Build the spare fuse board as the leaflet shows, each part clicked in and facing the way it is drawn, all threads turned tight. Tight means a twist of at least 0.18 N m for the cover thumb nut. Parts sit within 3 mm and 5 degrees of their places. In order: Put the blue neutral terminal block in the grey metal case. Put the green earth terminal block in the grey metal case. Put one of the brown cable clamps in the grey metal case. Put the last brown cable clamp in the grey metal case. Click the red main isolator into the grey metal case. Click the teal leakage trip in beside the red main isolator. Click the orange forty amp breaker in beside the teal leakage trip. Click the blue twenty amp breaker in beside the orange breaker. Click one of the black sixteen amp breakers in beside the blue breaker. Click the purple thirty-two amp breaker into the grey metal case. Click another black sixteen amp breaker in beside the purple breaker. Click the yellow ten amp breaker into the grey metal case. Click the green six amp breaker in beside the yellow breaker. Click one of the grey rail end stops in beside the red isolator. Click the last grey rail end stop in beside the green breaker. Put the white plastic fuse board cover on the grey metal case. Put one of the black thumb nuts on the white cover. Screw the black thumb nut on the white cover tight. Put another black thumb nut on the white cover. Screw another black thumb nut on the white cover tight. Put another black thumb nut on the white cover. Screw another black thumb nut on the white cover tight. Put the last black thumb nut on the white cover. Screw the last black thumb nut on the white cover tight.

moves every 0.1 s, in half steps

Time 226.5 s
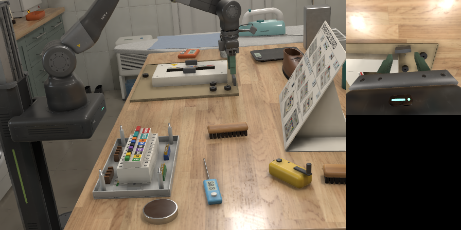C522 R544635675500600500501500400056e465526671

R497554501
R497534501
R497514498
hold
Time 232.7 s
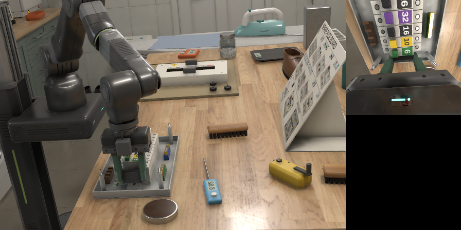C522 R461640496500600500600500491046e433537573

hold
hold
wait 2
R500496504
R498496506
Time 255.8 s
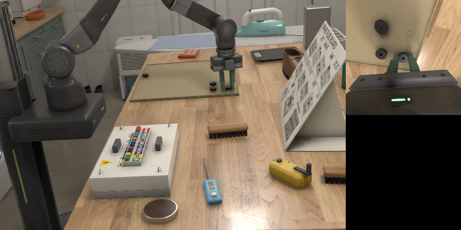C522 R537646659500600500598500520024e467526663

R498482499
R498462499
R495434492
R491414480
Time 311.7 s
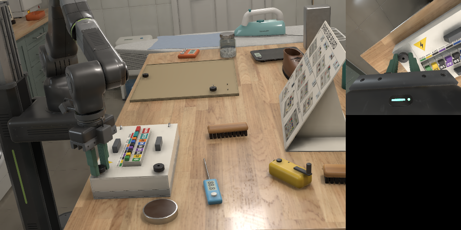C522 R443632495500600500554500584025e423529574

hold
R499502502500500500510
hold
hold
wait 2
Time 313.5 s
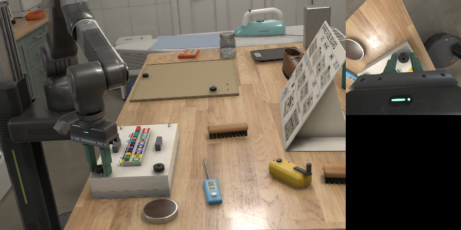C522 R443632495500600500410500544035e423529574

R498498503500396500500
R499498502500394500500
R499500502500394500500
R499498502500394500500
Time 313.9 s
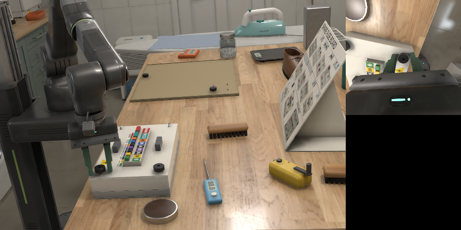C522 R443632495500600500405500468035e423529574

R499498502500396500500
R499498502500396500500
R499498502500394500500
R501498503500394500500
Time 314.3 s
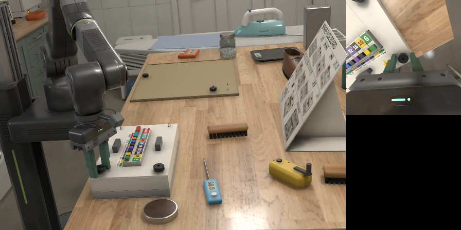C522 R443632495500600500455500411035e423529574

R501498503500394500500
R499498502500394500500
R499498502500396500500
R499498502500396500500
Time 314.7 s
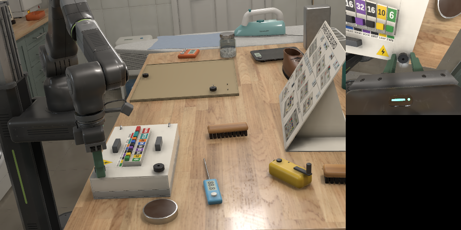C522 R443632495500600500531500405035e423529574

R499498502498394499500
R498498503498394499500
R498498503500394500500
R499498502500394500500
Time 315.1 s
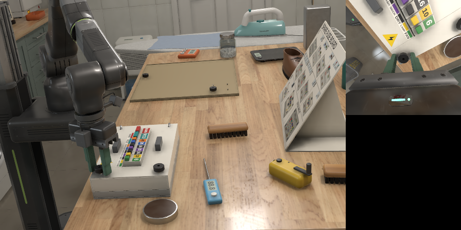C522 R442632495500600500589500455035e423529574

R499500502500396500500
R499498502500402500500
R499498502500438500500
R499498502498478499500
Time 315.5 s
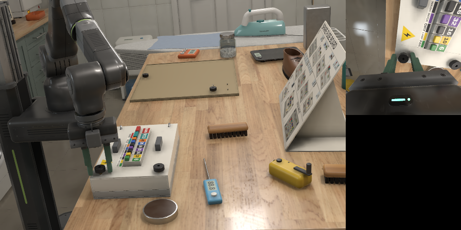C522 R443632495500600500598500519035e423529574

hold
R499498502500500500494
hold
hold
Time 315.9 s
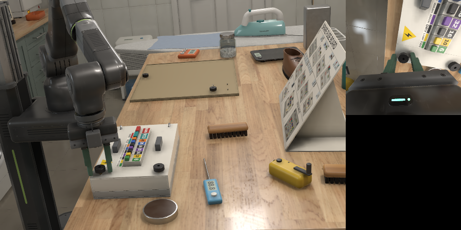C522 R443632495500600500598500521035e423529574

hold
hold
R499498502500500500494
hold
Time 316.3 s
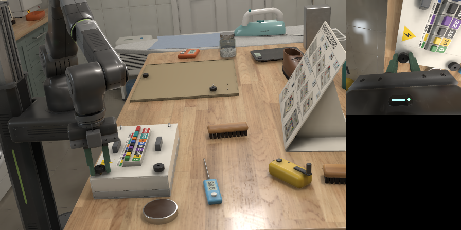C522 R443632495500600500598500520026e423529574

R499498502500500500494
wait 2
R499498502500508500500
R499498502500544500500
R499498502500582500500
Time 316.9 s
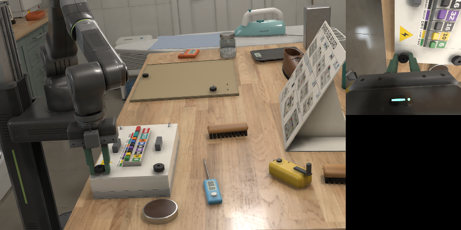C522 R443632495500600500600500498026e423529574

R499498502500602500500
R499498502500606500500
R499498502500606500500
R501498503500604500500
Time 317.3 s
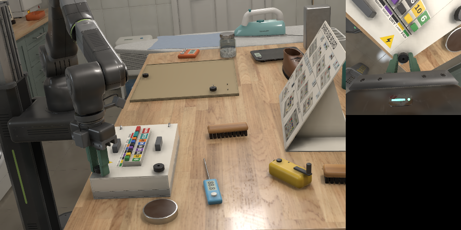C522 R442632495500600500570500428026e423529574

R501498503500604500500
R501498503500606500500
R499498502500606500500
R499498502500606500500
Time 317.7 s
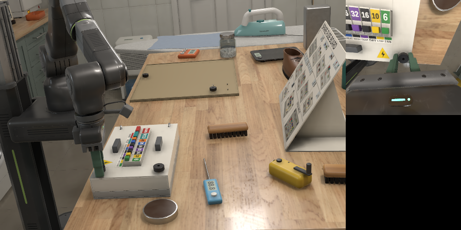C522 R442632495500600500499500400026e423529574

R499498502500606500500
R499498502500606500500
R499498502500604500500
R499498502500604500500
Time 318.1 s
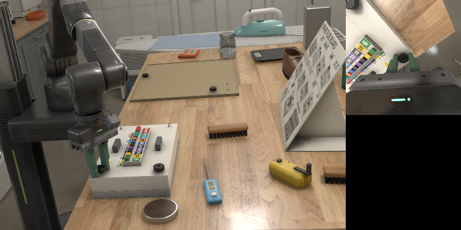C522 R442632495500600500429500430026e423529574

R499498502500606500500
R499496502500606500500
R499496502500606500500
R499496502500606500500
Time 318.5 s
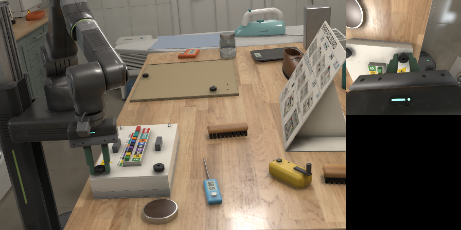C522 R443632495500600500400500501026e423529574

R499496502500606500500
R499496502500606500500
R499496502500606500500
R499496502500606500500
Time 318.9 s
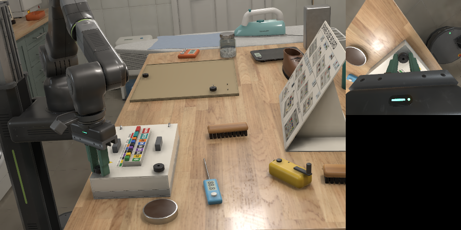C522 R443632495500600500430500572026e423529574

R499496502500604500500
R499496502500604500500
R499496502500606500500
R499496502500606500500
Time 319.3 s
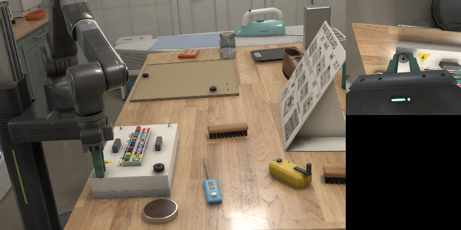C522 R443632495500600500501500600026e423529574

R499496502500606500500
R499496502500598500500
R499496502500562500500
hold
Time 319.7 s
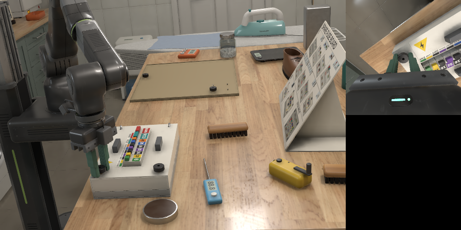C522 R443632495500600500555500584026e423529574

R499496502500504500500
hold
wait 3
R499496502500500500510
R499496502500500500509
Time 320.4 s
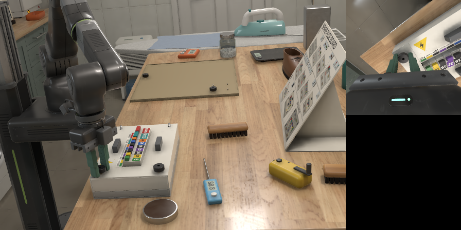C522 R443632495500600500555500583026e423529574

hold
hold
R498500503500476500500
R498500503500434500500
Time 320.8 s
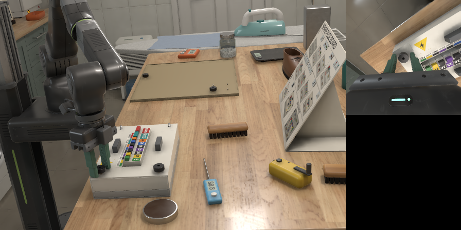C522 R443632495500600500549500587035e423529574

R499498502500406500500
R499498502500396500500
R499498502500394500500
R498498503500394500500
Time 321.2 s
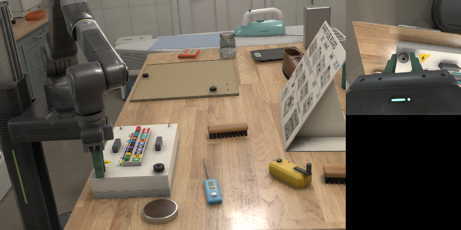C522 R443632495500600500478500598035e423529574

R498498503500394500500
R499498502500394500500
R499498502500396500500
R499498502500396500500
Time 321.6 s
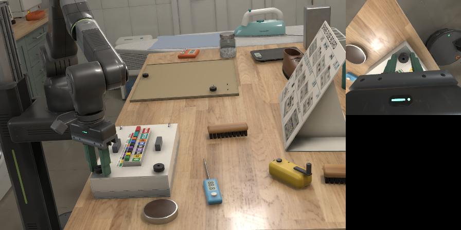C522 R443632495500600500415500553035e423529574

R499498502500394500500
R501498503500394500500
R501500503500394500500
R499498502500394500500
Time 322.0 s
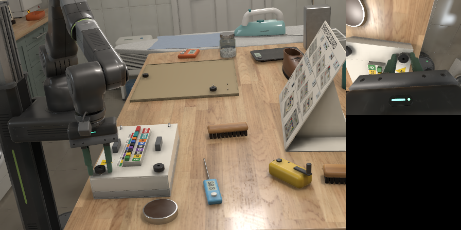C522 R443632495500600500403500478035e423529574

R499498502500396500500
R498498503500396500500
R498498503500394500500
R499498502500394500500
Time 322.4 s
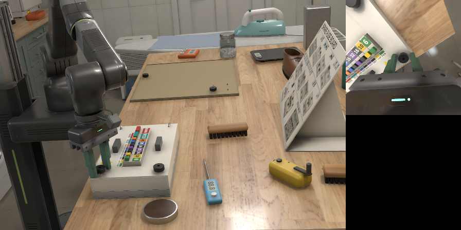C522 R442632495500600500447500415035e423529574

R499498502500394500500
R499498502500394500500
R499498502498396499500
R499498502498396499500
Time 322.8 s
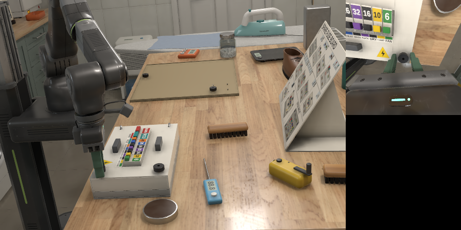C522 R443632495500600500522500402035e423529574

R499498502499394502500
R499498502499394502500
R501498503500394500500
R499498502500396500500
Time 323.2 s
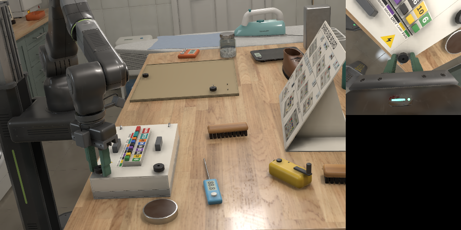C522 R443632495500600500585500447035e423529574

R499498502500396500500
R499498502500394500500
R499498502500418500500
R499498502500460500500
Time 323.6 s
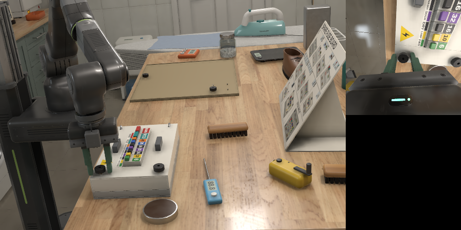C522 R443632495499600500599501516035e423529574

hold
hold
R498498503499500497494
hold
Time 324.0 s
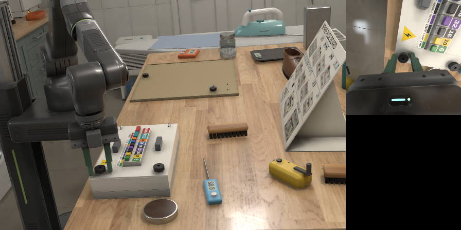C522 R443632495500600500598500521035e423529574

R499498502500500500500
hold
R501498503500500500494
hold
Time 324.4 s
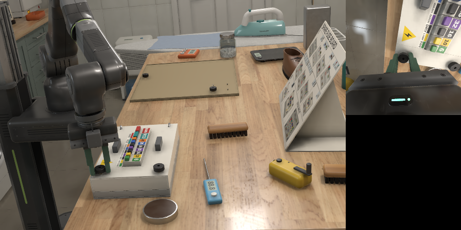C522 R443632495500600500598500521026e423529574

R499498502500500500494
hold
R499498502500524500500
R499498502500566500500
R499498502500594500500
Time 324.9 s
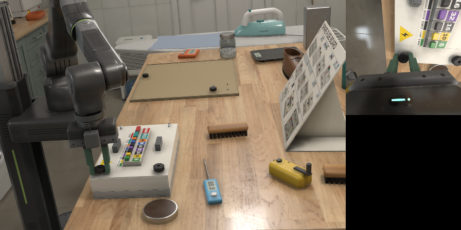C522 R443632495500600500600500498026e423529574

R499498502500604500500
R499498502500606500500
R499498502500606500500
R499498502500606500500
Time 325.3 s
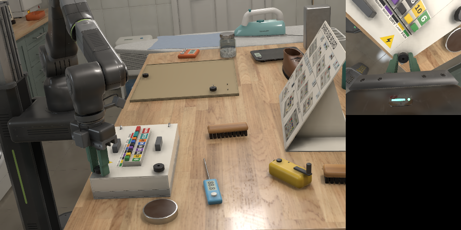C522 R442632495500600500570500429026e423529574

R501498503500606500500
R501498503500606500500
R499498502500604500500
R499498502500604500500
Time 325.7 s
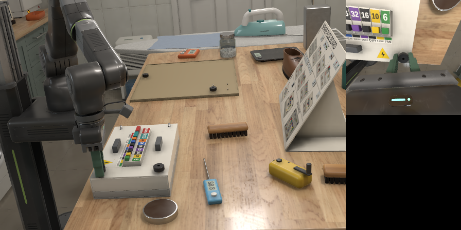C522 R442632495500600500499500400026e423529574

R499498502500606500500
R499496502500606500500
R499496502500606500500
R499496502500606500500
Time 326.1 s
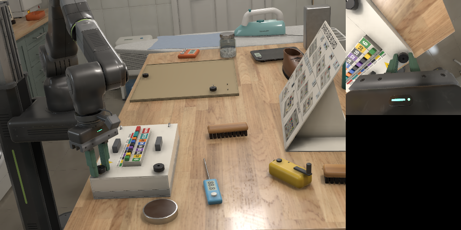C522 R442632495500600500429500430026e423529574

R499496502500606500500
R499496502500606500500
R499496502500606500500
R499496502500604500500
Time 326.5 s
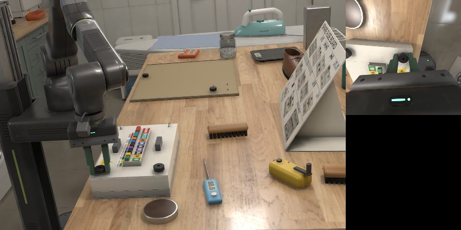C522 R443632495500600500400500501026e423529574

R499496502500604500500
R499496502500606500500
R499496502500606500500
R499496502500606500500
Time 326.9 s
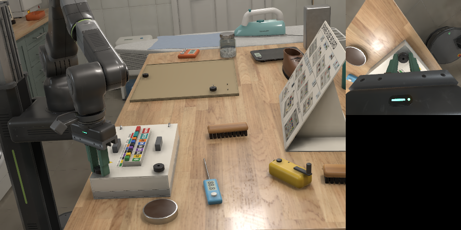C522 R443632495500600500430500571026e423529574

R499496502500606500500
R499496502500606500500
R499496502500606500500
R499496502500606500500
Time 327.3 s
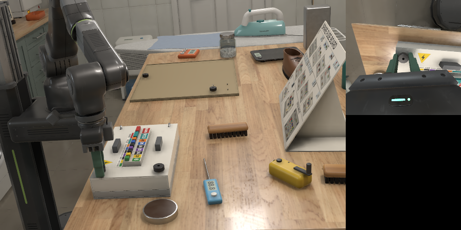C522 R443632495500600500501500600026e423529574

R499496502500604500500
R499496502500582500500
R499496502500540500500
hold
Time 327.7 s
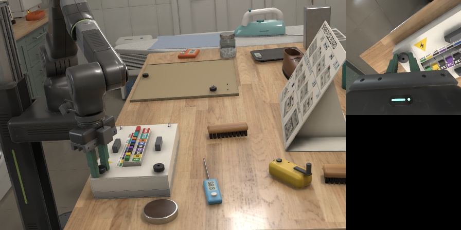C522 R443632495500600500554500584026e423529574

hold
hold
hold
R499494502
hold
hold
R499494502500500500510
R499494502500500500509
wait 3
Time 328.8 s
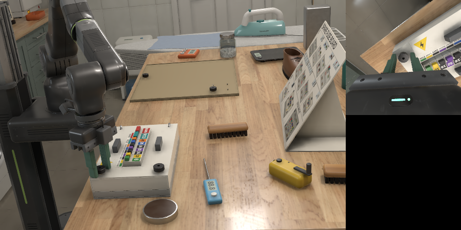C522 R443632494500600500555500584035e423529574

hold
R498500503500478500500
R498500503500436500500
R499498502500406500500
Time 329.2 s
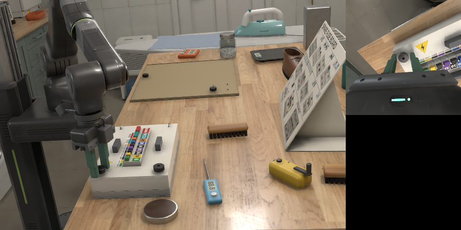C522 R443632495500600500535500594035e423529574

R499498502500396500500
R499498502500394500500
R498498503500394500500
R499498502500394500500
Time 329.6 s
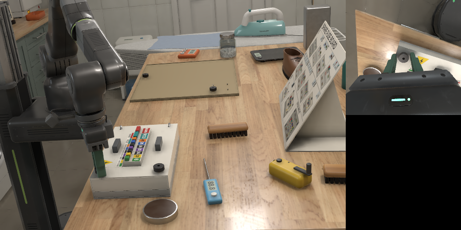C522 R442632495500600500459500591035e423529574

R499498502500394500500
R499498502500394500500
R499498502500396500500
R499498502500396500500
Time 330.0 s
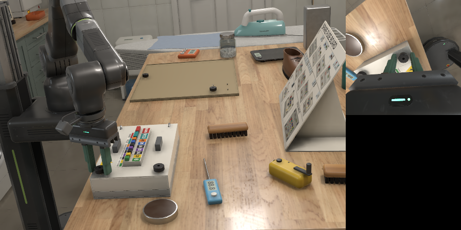C522 R443632495500600500407500536035e423529574

R499498502500394500500
R498498503500394500500
R498498503500394500500
R499498502500394500500
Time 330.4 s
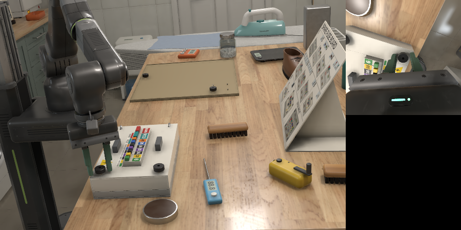C522 R442632495500600500409500459035e423529574

R501500503500396500500
R501500503500396500500
R499498502500394500500
R499498502500394500500
